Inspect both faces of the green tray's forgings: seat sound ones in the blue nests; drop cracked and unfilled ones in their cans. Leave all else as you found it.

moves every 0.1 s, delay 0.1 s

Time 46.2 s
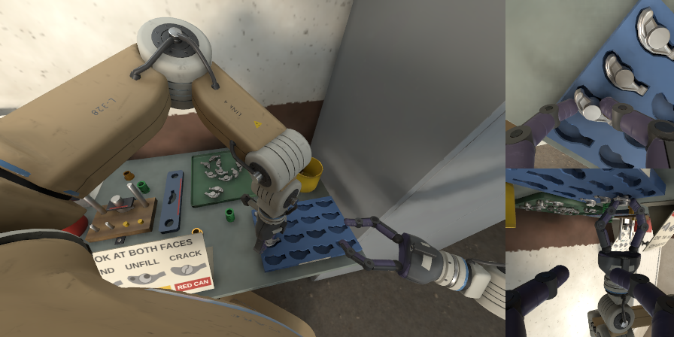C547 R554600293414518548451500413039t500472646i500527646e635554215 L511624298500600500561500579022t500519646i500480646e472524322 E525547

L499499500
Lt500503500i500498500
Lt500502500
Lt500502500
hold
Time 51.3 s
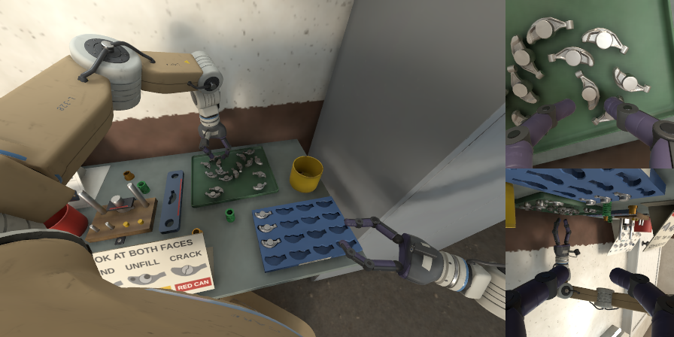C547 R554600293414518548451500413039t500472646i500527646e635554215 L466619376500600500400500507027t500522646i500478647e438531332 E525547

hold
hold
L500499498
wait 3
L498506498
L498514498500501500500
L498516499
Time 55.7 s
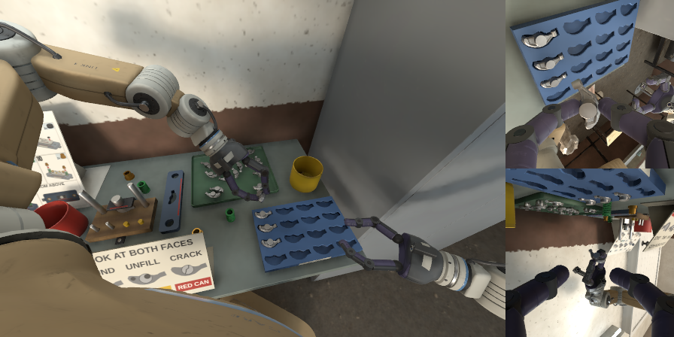C547 R554600293414518548451500413039t500472646i500527646e635554215 L505593314564570470575435510016t500516646i500484646e407524325 E525547

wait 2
L499499499
hold
L500500497503502501500
L501503493508507501500
L504507487515514503500
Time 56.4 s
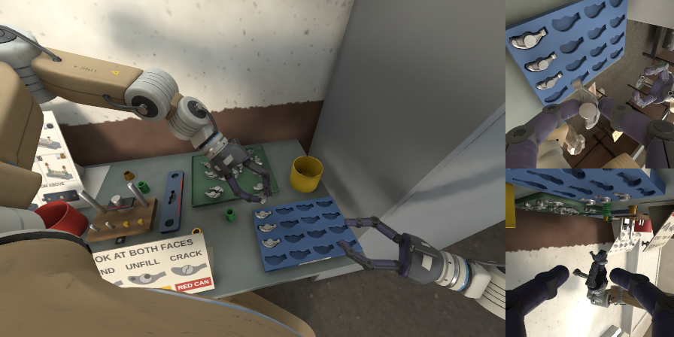C547 R554600293414518548451500413039t500472646i500527646e635554215 L506593313564571471575434503016t500516646i500484646e409524325 E525547

L506511482522522505500
L508513479527528507500
L508515476528532508500e558473504
L508517475527535509500e566473499
L508518475525537510500
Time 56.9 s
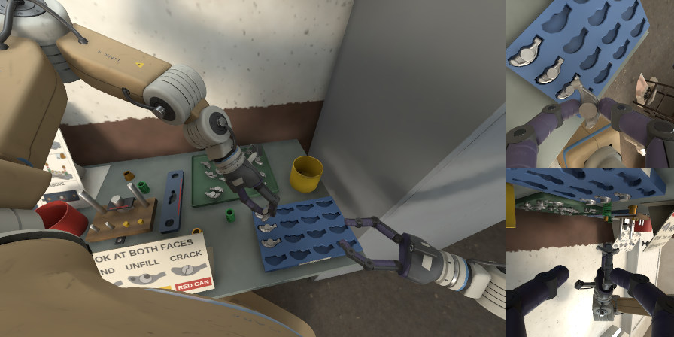C547 R554600293414518548451500413039t500472646i500527646e635554215 L509601304544588479568453445016t500516646i500484646e433512328 E525547

L508518475522538511500
L509518475520539513500
L508519476517538514500
L507520477514537514500e568497466
L506518480510532512500
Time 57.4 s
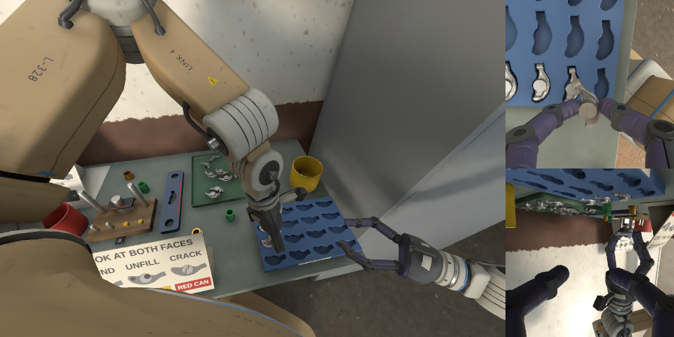C547 R554600293414517548451500413039t500472646i500527646e635554215 L513612291510599495513494401016t500516646i500484646e470507316 E525547

L503515486506522509500
L500510492503513505500
L499505497
hold
L499499499
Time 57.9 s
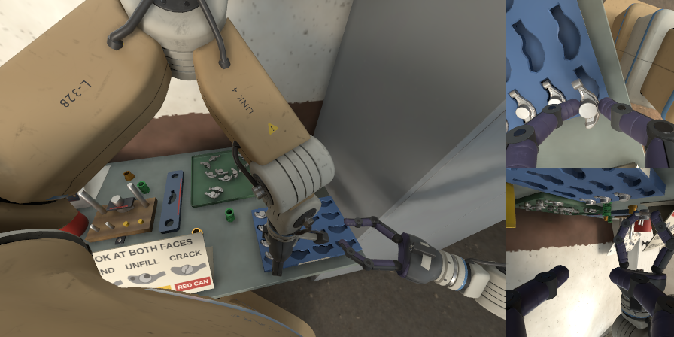C547 R554600293414518548451500413039t500472646i500527646e635554216 L514617287500600500490500400016t500516646i500484646e481509310 E525547

L499498499500500500500
hold
hold
L499503499500499500500
L499508500500498500500
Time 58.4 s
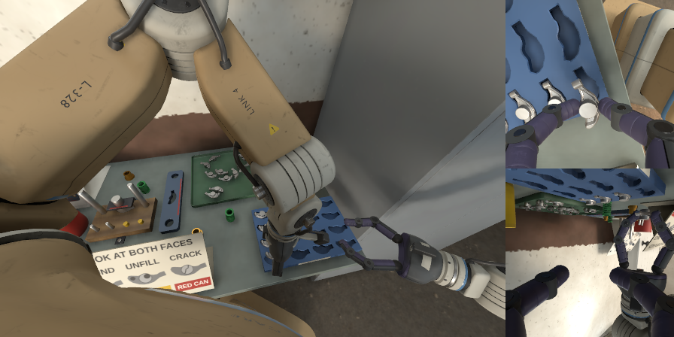C547 R554600293414518548451500413039t500472646i500527646e635554216 L514618287500600500491500400016t500516646i500484646e481509310 E525547

L499511500
L499511500
L499509499
L499507499t500492497i500512496e502511504
L499504499t500497499i500504499
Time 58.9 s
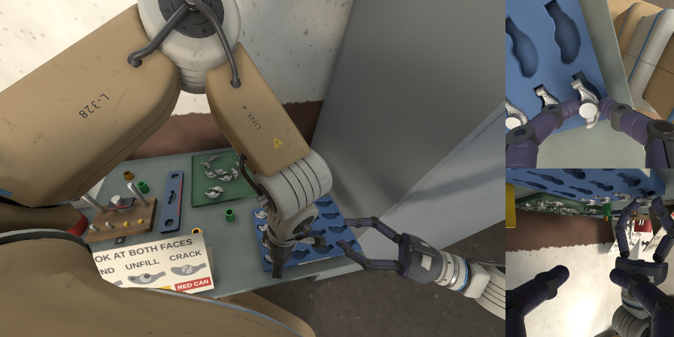C547 R554600293414518548451500413039t500472646i500527646e635554216 L515623287500600500492500400016t500516646i500484646e483514311 E525547

L498502500t500501500i500499500
Lt500503500i500497500
Lt500504500i500497500
L499499499i500497500
Lt500502500
